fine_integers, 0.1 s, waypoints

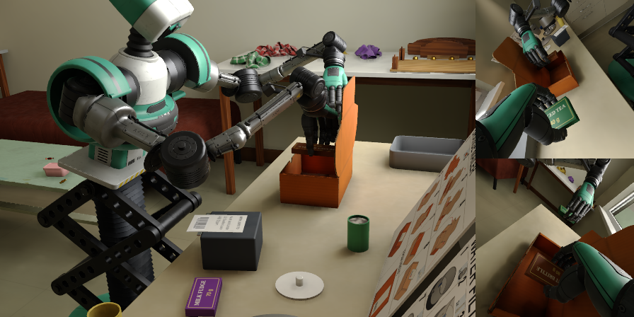R 528 101 868, -1 5 -100, -2 100 5, 45, tips 14 14 124, 21 73 125, 4 74 125, -12 75 122, -28 69 109. L 493 370 882, 1 -6 -100, -24 97 -6, 49, tips 15 -11 124, 21 -75 125, 4 -75 125, -12 -76 122, -27 -88 110. Base. Camera 898 -1151 1311, -40 85 -34, 91 41 -6
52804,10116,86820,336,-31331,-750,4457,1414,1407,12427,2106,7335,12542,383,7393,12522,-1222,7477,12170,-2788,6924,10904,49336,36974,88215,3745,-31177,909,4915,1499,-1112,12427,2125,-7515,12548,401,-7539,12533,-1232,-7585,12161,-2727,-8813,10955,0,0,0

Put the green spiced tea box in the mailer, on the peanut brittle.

52961,11503,86760,447,-31372,-926,3089,1491,3804,11981,2077,6060,12265,402,6628,12320,-1258,7148,12176,-2783,6921,10906,49366,37005,88284,3776,-31127,922,3471,1484,-3409,12041,2087,-6310,12343,464,-6838,12419,-1273,-7229,12133,-2744,-8927,10951,7,-24,0
